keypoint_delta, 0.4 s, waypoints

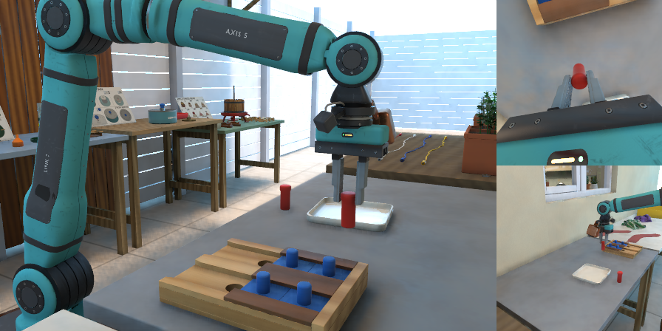R 171 189 696, 0 100 0, -87 0 49, 26. Camera 304, 0 19 98, 100 0 0

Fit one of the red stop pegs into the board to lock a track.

R396503443489499503506499494
